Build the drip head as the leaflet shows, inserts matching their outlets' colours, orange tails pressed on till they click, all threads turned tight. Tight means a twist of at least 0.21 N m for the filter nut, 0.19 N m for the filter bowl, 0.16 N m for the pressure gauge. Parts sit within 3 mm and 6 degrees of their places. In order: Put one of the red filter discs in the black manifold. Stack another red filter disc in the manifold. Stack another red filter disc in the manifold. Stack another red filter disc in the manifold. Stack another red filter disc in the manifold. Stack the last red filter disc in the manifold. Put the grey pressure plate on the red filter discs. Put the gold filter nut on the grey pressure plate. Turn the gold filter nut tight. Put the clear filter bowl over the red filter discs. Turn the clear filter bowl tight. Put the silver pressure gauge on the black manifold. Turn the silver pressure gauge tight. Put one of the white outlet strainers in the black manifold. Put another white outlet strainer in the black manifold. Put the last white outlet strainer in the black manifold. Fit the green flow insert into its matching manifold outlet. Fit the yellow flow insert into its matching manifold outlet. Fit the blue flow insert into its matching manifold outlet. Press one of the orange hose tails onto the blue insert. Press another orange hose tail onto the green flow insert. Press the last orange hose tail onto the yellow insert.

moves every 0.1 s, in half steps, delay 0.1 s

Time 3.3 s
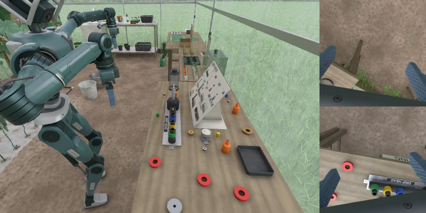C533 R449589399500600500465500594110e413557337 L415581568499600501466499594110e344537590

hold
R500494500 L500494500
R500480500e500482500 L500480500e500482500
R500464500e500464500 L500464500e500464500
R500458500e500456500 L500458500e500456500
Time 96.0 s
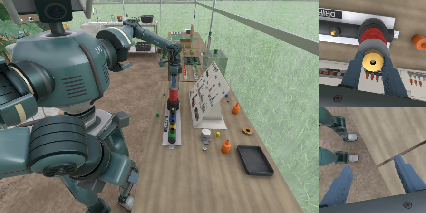C533 R477591312514590540594500467065e399530264 L521619484500600500519500598030e456542516

hold
hold
L500500500500498500500
L500500500500468500500e500506500
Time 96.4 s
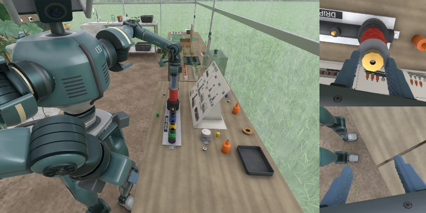C533 R477591312514590540594500467065e399530264 L521619484500600499519501598041e456542516

L500500500500426500500
L500500500500400500500e496504501
L500500500500392500500
L500500500500392500500
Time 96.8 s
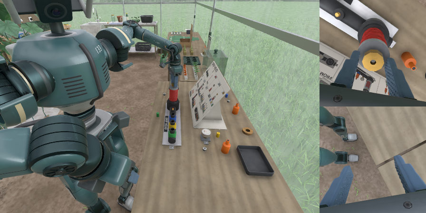C533 R477591312514590540594500467065e399530264 L521619484500600500455501589041e455543516

L500500500500392500500e500504500
L500500500497390500500
L500500500497392500500e497504500
L498500501500394500500
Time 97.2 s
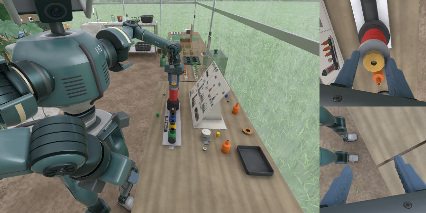C533 R477591312514590540594500467065e399530264 L521619484501600499407501537041e455543516

L500500500500394500500e500504500
L500500500498392501500
L500500500498392501500e503504500
L500500500500392500500
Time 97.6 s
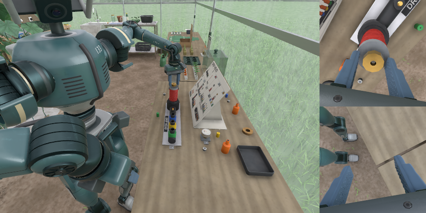C533 R477591312514590540594500467065e399529264 L521619484500600500413500450041e455544516

L500500500500392500500e500504500
L500502500498392501500
L500500500500392500500e500508500
L500500500500392500500
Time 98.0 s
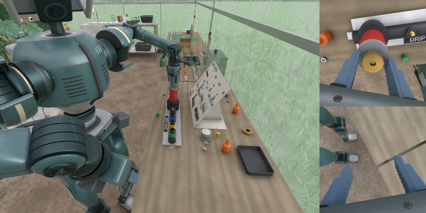C533 R477591312514590540594500467065e399530264 L521619484500600501477501403041e455545516

L500500500500394500500
L500500500498392501500e498504501
L500500500498392501500
L500500500500392500500e500504500
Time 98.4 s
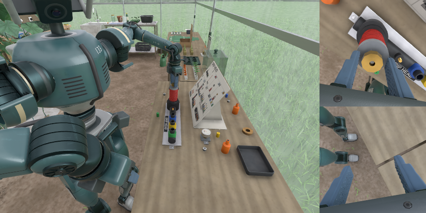C533 R477591312514590540594500467065e399530264 L521619484500600500545500411041e455545516

L500500500500392500500
L500500500498392501500e500506500
L500500500498392501500
L500500500500392500500e500504500
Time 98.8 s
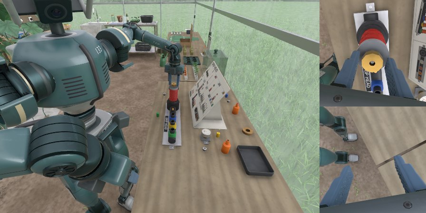C533 R477591312514590540594500467065e399530264 L521619484500600500598500480041e455546516

L500500500500392500500
L500500500498394501500e500506500
L500500500498392501500
L500500500500424500500
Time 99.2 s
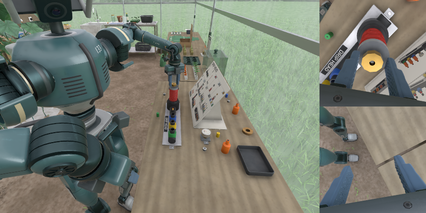C533 R477591312514590540594500467065e399529264 L521619484500600499588501548041e455546516

L500500500500468500500
hold
L500500500500500500479
hold
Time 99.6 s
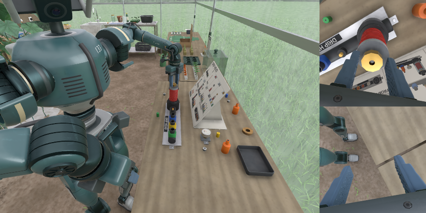C533 R477591312514590540594500467065e399529264 L521619484500600499573500568036e455546516

hold
hold
hold
L501500502500532500500e500504500
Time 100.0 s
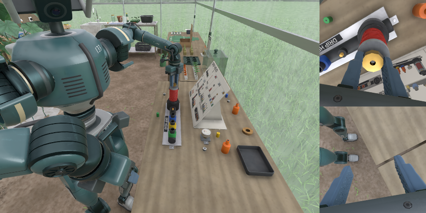C533 R477591312514590540594500467065e399529264 L521619484500600499573501568030e455546516

L501500502500576500500
L501500502502602499500e504498499
L501500502502610499500
L501500502502608499500e500500500
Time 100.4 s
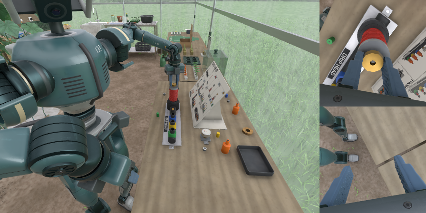C533 R477591312514590540594500467065e399529264 L521619484499600499600501509030e455546516

L501500502502608499500
L501500502502610499500
L501500502500610497500e502498499
L503500500500608497500
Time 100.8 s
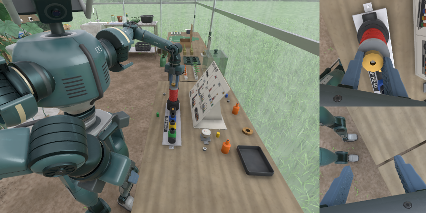C533 R477591312514590540594500467065e399530264 L521619484499600500575501434030e456545516

L503500500500608497500e496500501
L503500500500606497500
L503500500500608497500e497498500
L503500500500608497500
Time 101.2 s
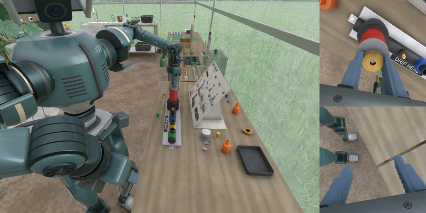C533 R477591312514590540594500467065e399529264 L521619484499600501504501400030e456545516

L503500500500608497500e497500500
L503500500500608497500
L503500500499608498500
L503500500499606498500e497498500
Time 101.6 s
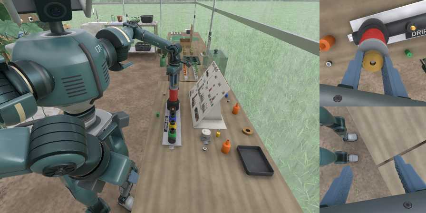C533 R477591312515590540594500467065e399529264 L521619484500600501438501422030e456544516

L503500500499608498500
L503500500499610498500e497502500
L503500500499608498500
L503500500499608498500e497500500
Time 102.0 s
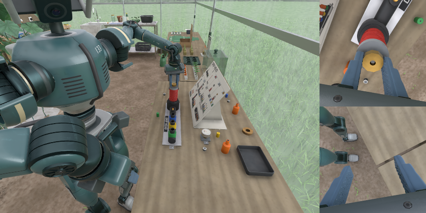C533 R477591312514590540594500467065e399529264 L521619484500600501400500490030e456544516

L503500500499608498500
L503500500499610498500e496500501
L503500500499608498500
L503500500499608498500
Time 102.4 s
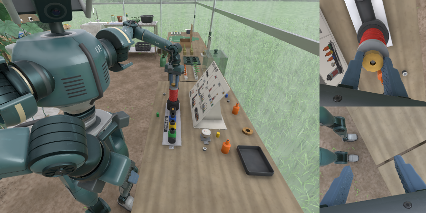C533 R477591312515590540594500467065e399529264 L521620484500600500425500566030e455543516

L502500499499608498500e502500499
L502500499499610498500
L502500499499606498500e502502499
L503500500499576498500
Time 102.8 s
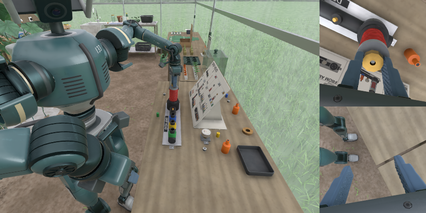C533 R477591312514590540594500467065e399530264 L521620484500600500505500600030e456542516

L503500500499534498500
hold
hold
L500500500500500500500
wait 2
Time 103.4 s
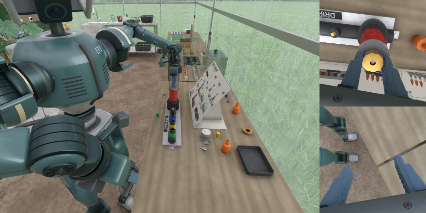C533 R477591312514590540594500467065e399530264 L521620484500600500520500598030e456542516

hold
hold
L500500500500500500511
hold
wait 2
